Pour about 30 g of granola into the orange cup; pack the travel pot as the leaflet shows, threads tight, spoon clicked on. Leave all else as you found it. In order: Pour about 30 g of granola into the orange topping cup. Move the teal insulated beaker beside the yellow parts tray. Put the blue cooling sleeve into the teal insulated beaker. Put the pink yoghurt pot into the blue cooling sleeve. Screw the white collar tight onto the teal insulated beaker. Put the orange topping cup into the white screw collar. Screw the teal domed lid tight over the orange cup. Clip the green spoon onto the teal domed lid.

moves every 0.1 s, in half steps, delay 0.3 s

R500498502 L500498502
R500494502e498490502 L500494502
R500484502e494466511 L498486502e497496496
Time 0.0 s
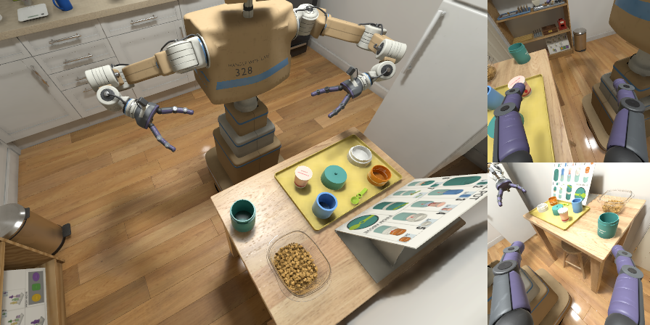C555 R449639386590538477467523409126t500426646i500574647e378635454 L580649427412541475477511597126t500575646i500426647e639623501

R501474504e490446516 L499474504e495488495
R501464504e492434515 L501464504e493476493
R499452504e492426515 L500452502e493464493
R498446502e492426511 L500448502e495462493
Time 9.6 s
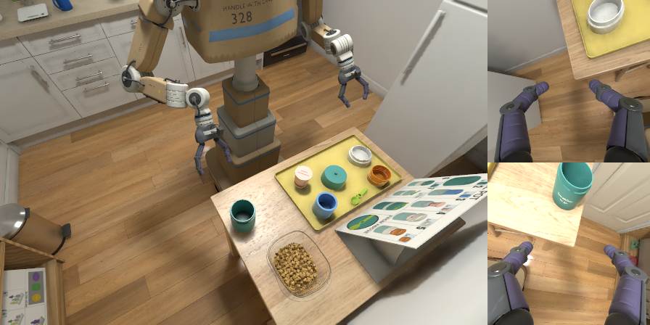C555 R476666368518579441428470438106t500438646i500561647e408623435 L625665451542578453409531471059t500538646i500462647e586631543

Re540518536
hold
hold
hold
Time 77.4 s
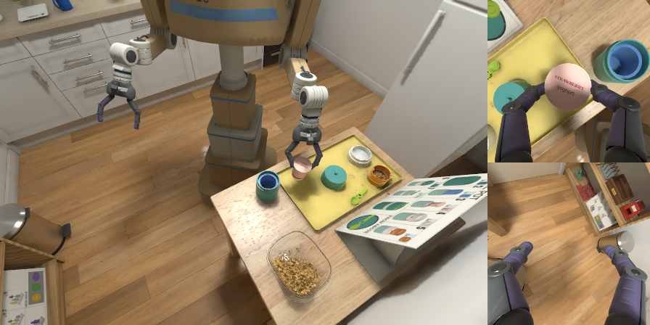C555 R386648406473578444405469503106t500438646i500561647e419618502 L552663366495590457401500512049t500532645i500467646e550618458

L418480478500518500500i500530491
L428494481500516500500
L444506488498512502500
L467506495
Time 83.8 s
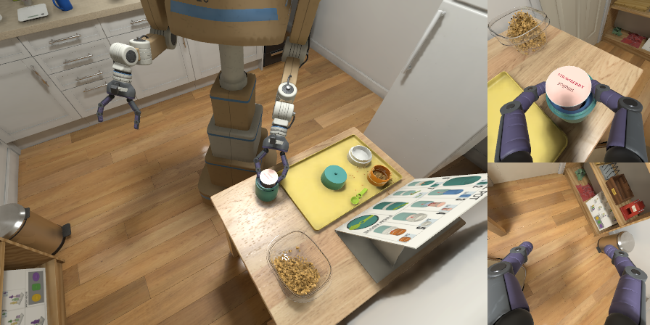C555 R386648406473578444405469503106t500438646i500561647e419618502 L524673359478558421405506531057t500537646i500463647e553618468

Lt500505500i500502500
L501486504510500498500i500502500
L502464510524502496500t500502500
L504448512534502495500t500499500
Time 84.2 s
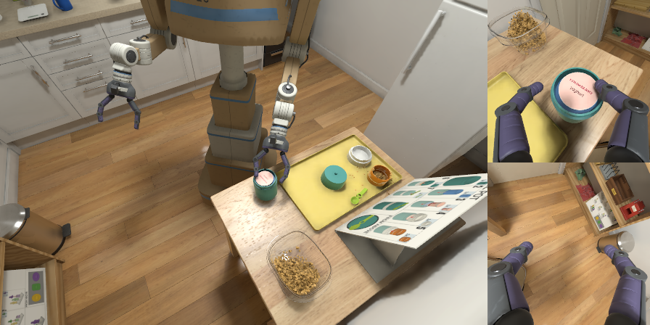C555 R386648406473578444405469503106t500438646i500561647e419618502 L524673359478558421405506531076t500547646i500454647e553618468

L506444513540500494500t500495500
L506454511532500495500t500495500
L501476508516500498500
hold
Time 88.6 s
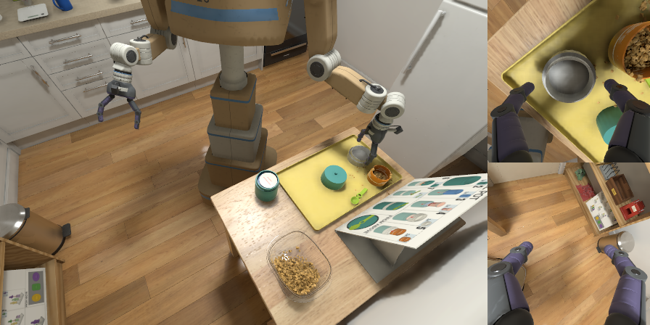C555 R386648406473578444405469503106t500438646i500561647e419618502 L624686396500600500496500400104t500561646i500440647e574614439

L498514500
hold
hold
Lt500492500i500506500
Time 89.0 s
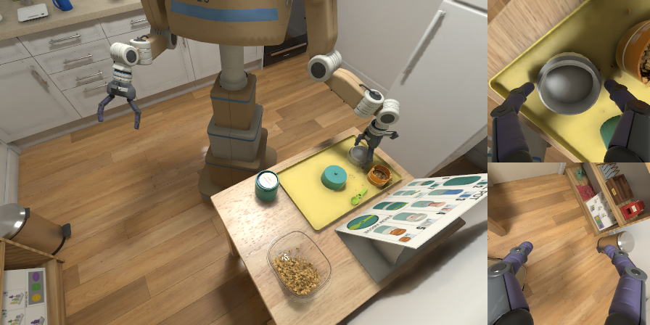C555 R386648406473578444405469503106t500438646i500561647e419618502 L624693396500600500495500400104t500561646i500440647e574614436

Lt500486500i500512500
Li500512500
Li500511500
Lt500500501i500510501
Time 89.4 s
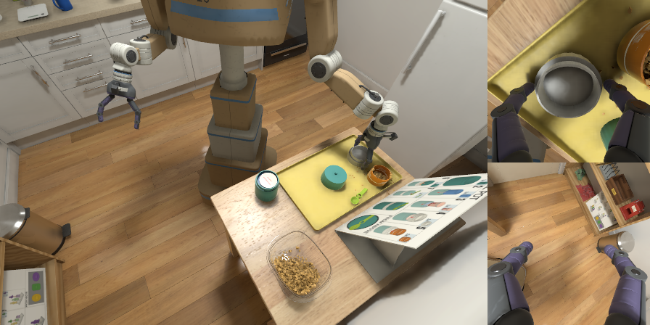C555 R386648406473578444405469503106t500438646i500561647e419618502 L624693396500600500495500400098t500557646i500442647e574614436

Lt500485500i500532497
L498498502t500469497i500551489
Lt500462494i500553485
Lt500459492i500555482
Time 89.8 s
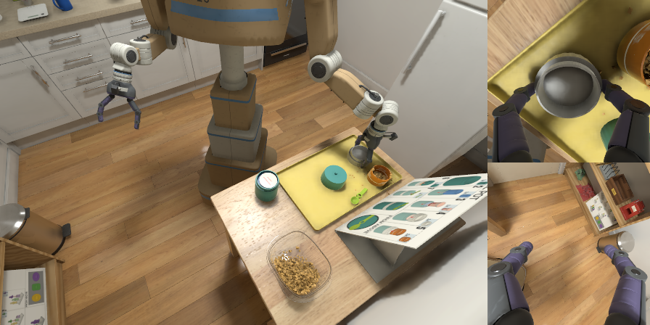C555 R386648406473578444405469503106t500438646i500561647e419618502 L624693396500600500495500400087t500552646i500449647e574614436

Lt500458491i500555482
hold
Lt500460492i500556482
hold
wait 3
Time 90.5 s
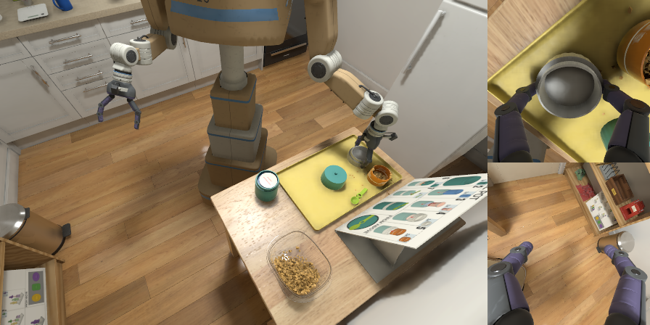C555 R386648406473578444405469503106t500438646i500561647e419618502 L624694396500600500495500400083t500551646i500451647e574614436

L499498504
hold
hold
hold
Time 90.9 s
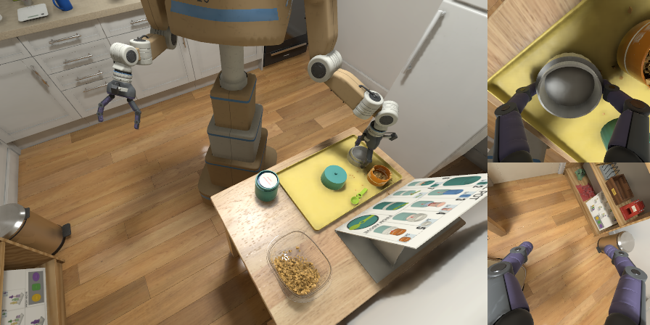C555 R386648406473578444405469503106t500438646i500561647e419618502 L624694396500600500495500400083t500551646i500452647e574614436

hold
L495474495500506500500
L488448486500514500500
L467430473500522500500
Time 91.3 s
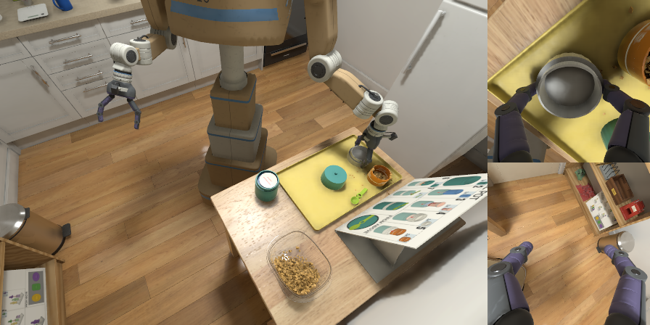C555 R386648406473578444405469503106t500438646i500561647e419618502 L624694397500600500495500400083t500551646i500452647e574614436

L444426464500528500500
L425438461500530500500
L413450461500532502500
L405460460500532502500
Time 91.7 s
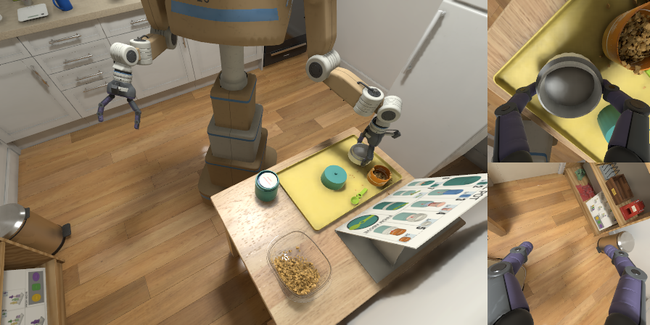C555 R387648406473578444405469503106t500438646i500561647e419618502 L621685393501600500486500401083t500551646i500452647e572615439

L402468458500532502500
L401472459500532502500
L399474459498530502500
L399478461498530502500
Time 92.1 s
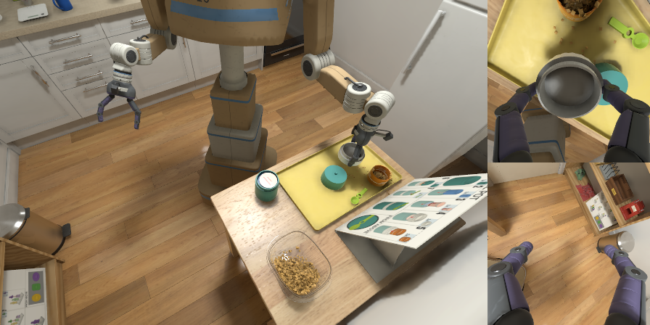C555 R386648406473578444405469503106t500438646i500561647e419618502 L603674384501600500463501407083t500551646i500452647e569616442

L397482461500532502500
L395484464500532502500
L397486465498530502500
L396488466498530502500
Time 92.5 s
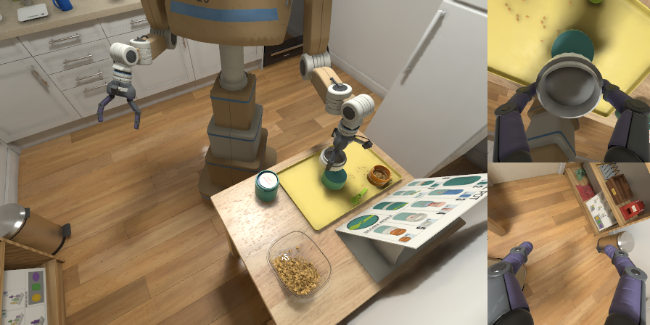C555 R386648406473578444405469503106t500438646i500561647e419618502 L582669375501600500443500418083t500551646i500452647e566616441

L396492468500530502500
L394492468500532502500
L394494470498532500500
L396498472498530500500
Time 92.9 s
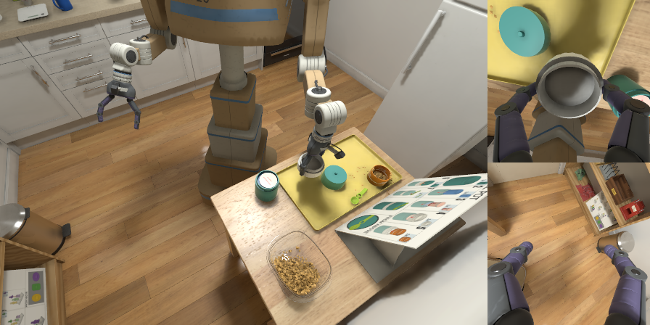C555 R386648406473578444405469503106t500438646i500561647e419618502 L560667368501600500426501433083t500551646i500452647e561615434

L399500475498530502500
L415502487498526502500
L439506499498518502500
L466504503498510502500
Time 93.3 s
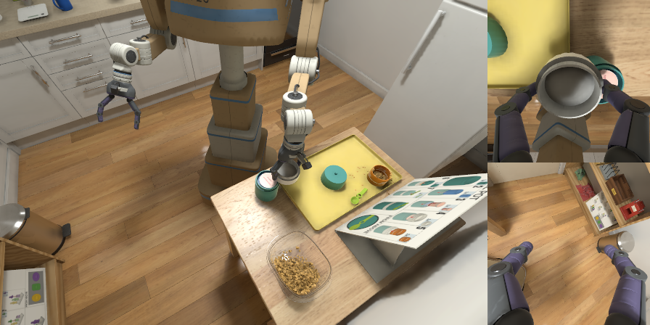C555 R386648406473578444405469503106t500438646i500561647e419618502 L537667360501600500412501452083t500551646i500452647e552611426

hold
hold
hold
hold
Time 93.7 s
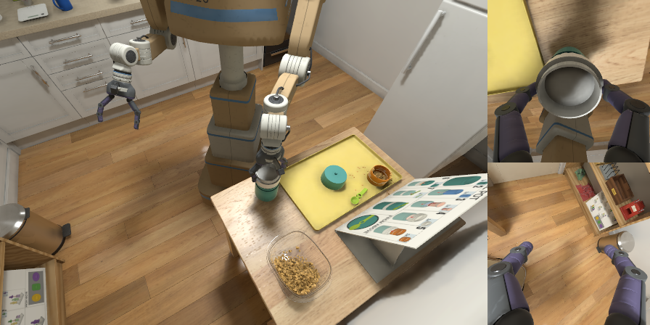C555 R386648406473578444405469503106t500438646i500561647e419618502 L523668359501600500406501465083t500551646i500452647e545609423

hold
L502498500
hold
L502496502
L502496502
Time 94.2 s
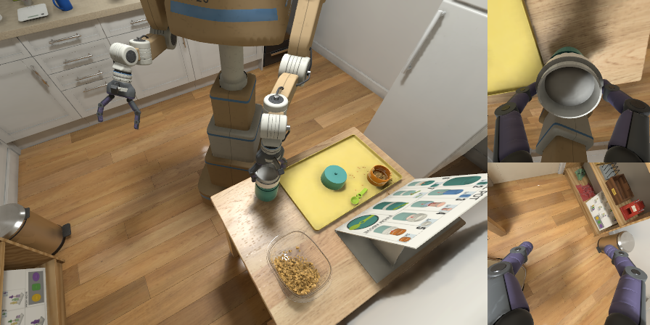C555 R386648406473578444405469503106t500438646i500561647e419618502 L523668359500600499406500465083t500551646i500452647e545609423

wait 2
L502500502
L505504503
L505508503
L502508502
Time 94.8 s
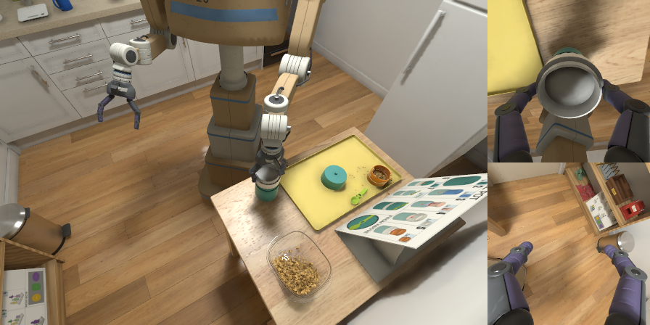C555 R386648406473578444405469503106t500438646i500561647e419618502 L523668358500600499406500465083t500551646i500452647e545609423

L500508502
L500506502
L500506502
L502508502
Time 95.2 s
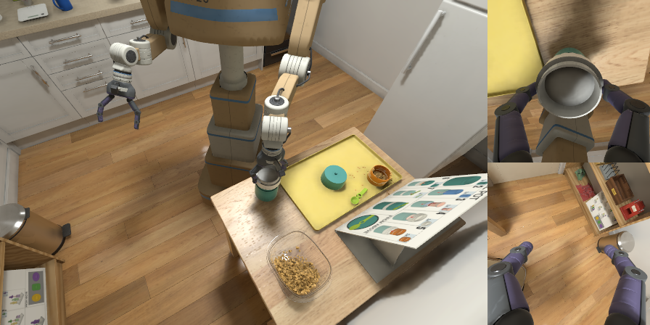C555 R386648406473578444405469503106t500438646i500561647e419618502 L523670358500600500406500465083t500551646i500452647e545609423

L502508502
L500506502
L502496502
hold
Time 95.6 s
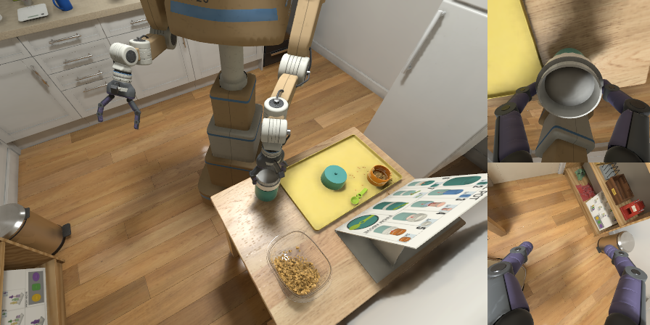C555 R386648406473578444405469503106t500438646i500561647e419618502 L523672358500600500406500465083t500551646i500452647e545609423

hold
hold
hold
hold
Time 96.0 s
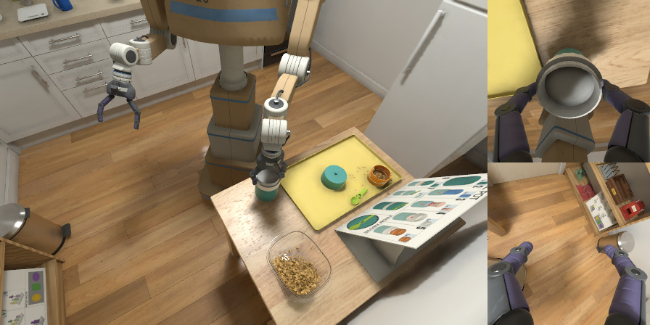C555 R386648406473578444405469503106t500438646i500561647e419618502 L523673358500600500406500465083t500551646i500451647e545609423

L502500502500514500500
L502504502500556500500
L502508502500594500500
L503510504500610500500
L503510504500610500500
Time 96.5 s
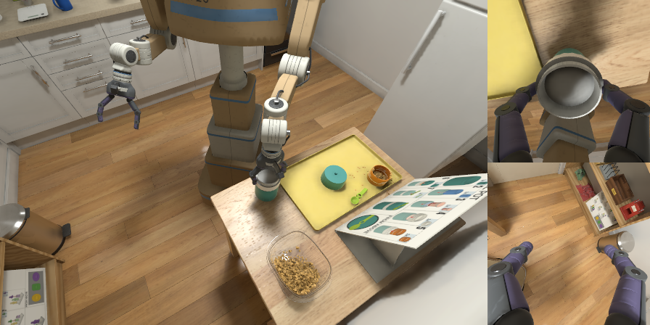C555 R386648406473578444405469503106t500438646i500561647e419618502 L523673358500600500405500469083t500551646i500451647e545609423

L503510504502612500500
L503508504502614498500
L503508504502614498500
L503510504502614500500
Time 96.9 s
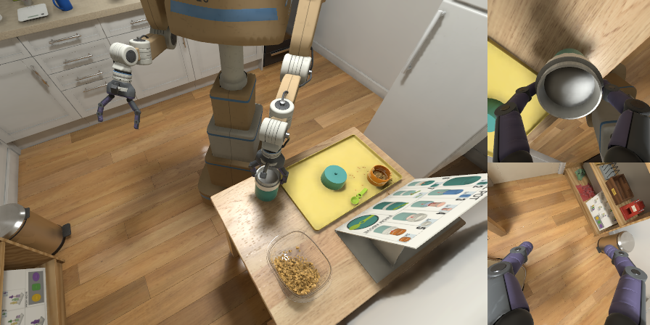C555 R386648406473578444405469503106t500438646i500561647e419618502 L523673358500600499409501541083t500551646i500451647e546609422

L503510506500612500500
L503510506500612500500
L503510506502612500500
L503508506502614500500
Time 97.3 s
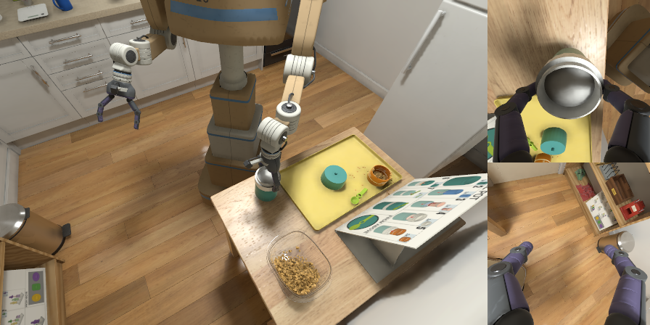C555 R386648406473578444405469503106t500438646i500561647e419618502 L523673358501600499460501592083t500551645i500451647e548608420

L505508505500614500500
L505510505500614500500
L505508505502614500500
L505508505502614500500
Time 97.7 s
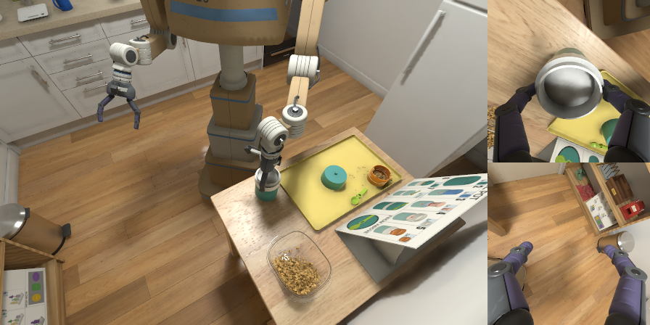C555 R386648406473578444405469503106t500438646i500561647e419618502 L523673358501600499549501587083t500551645i500451647e550605415

L505508503502612500500
L505508503502612498500
L505508503502614498500
L505506503502614498500
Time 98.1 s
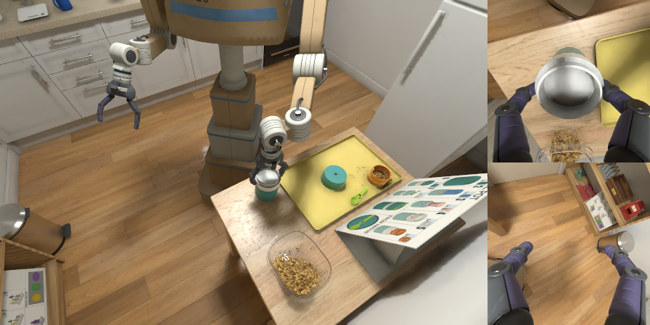C555 R386648406473578444405469503106t500438646i500561647e419618502 L523674358500600498598500522083t500551645i500451647e553600409

L505506503500612498500
L505508503500614498500
L505508503500612498500
L505508503500612498500
